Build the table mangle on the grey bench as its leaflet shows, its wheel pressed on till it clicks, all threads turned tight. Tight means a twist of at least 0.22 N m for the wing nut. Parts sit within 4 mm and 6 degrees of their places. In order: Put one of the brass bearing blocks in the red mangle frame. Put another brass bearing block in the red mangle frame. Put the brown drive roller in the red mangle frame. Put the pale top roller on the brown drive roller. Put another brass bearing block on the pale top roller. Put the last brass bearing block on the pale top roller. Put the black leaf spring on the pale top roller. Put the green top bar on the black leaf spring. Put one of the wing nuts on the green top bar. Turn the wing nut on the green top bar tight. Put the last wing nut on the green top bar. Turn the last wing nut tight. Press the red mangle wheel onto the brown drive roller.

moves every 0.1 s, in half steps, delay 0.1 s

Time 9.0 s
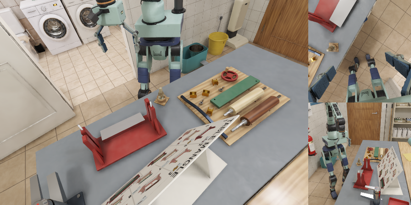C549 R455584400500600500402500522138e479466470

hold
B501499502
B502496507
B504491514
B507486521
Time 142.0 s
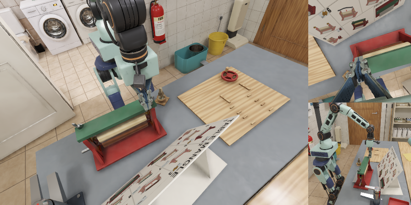C549 R481595333501600500410500456000e445479400

R480500543501484502500
R499500548501482502500
R517500543501482502500
R528500535502482499500
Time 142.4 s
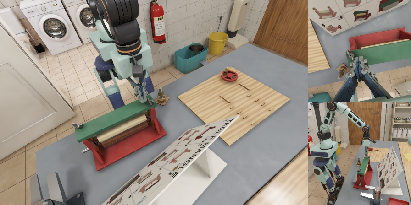C549 R480595343500600499417500445000e444475406

R537500523502484499500
R547498507500484500500
R548500488500482500500
R540500474500482500500
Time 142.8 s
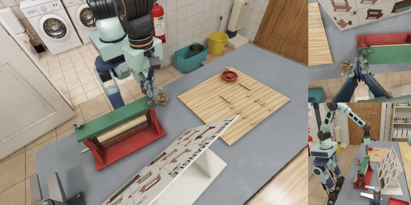C549 R488595345500600500425500434000e447476404

R528500464500482500500
R512500455500482500500
R495502453499482498500
R482500458499484498500
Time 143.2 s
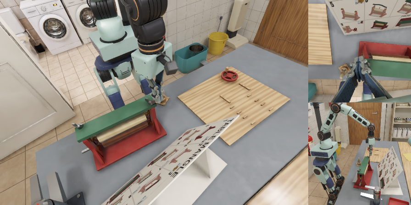C549 R492595336500600501435500424000e448481397

R470500471499484498500
R459500483500482500500
R453500498498482501500e468494504
R454500511498484501500e468488513
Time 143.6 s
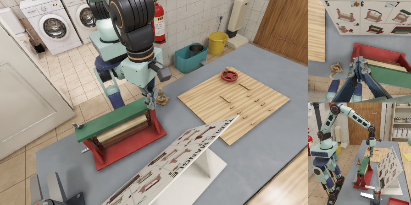C549 R484595332500600500445500416000e443481396

R462500527500484500500e478482523
R475500541500482500500e486478528
R491500546501482502500
R506500545501482502500
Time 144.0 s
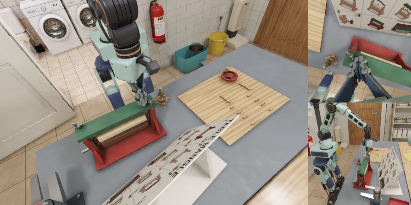C549 R478595339500600500456500410000e439477402

R523500538502482499500
R537500530502484499500
R535500518500488500500
R520500507500494500500
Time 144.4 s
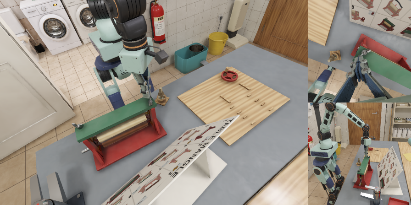C549 R484595346500600500467500406000e441475404

hold
hold
hold
hold
R519500494500492500500
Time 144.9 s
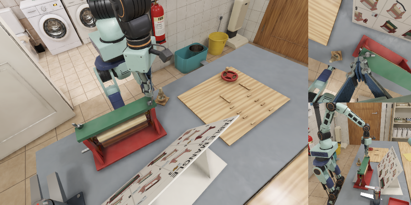C549 R485595346501600500468500405000e441475404

R538500486500484500500
R540500474500482500500
R527502462500482500500
R511500458500482500500
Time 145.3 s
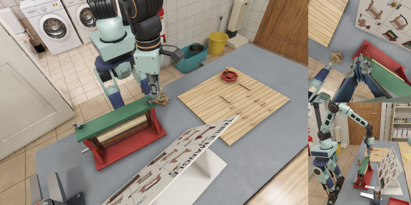C549 R492595341500600501480501402000e444480398

R499500457500482500500
R481500460499484498500
R465500469499484498500
R456500483498482501500
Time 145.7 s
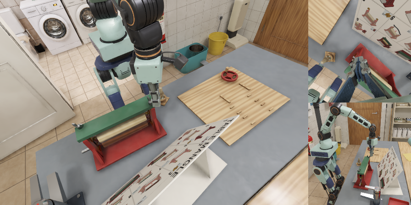C549 R489595332501600501493501400000e442483393

R455500497498482501500
R455500513500484500500
R461500528500484500500
R476500540
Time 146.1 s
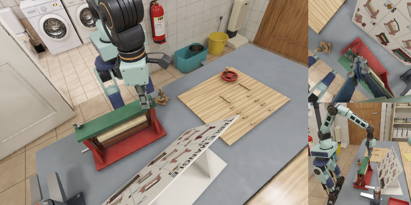C549 R480595334501600500506500400000e436480397

R492500548501496502500
R511500546
R524500539
R509500516
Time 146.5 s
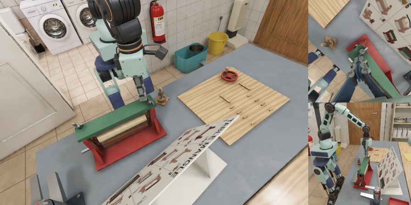C549 R481595344500600500508500400000e437476402

R485500492502500499540
R481500474502500499540
R494500467500500500540
R502500474500500500540
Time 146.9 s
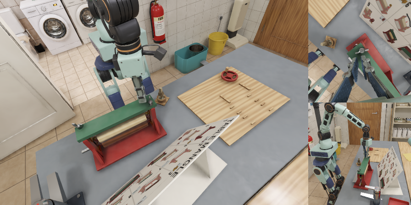C549 R478595340500600500508500400025e436478400

R505500488
R513502495500492500500
R525504500498486501500
R530502502
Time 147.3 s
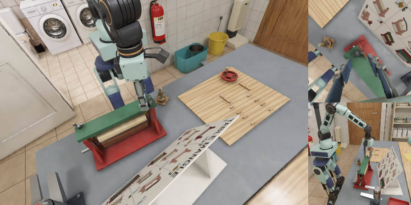C549 R481596338500600500513500401051e437479398

R529500503499496498500
R518500504
R505500502500500500500
R500500500
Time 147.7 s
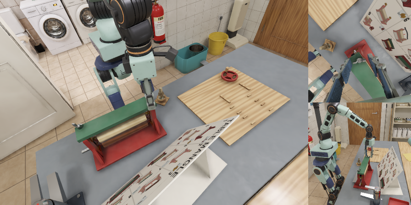C549 R485596339500600500515500401051e439480397

hold
R500500500500502500494
R501500502500508500500
R503500501500512500500
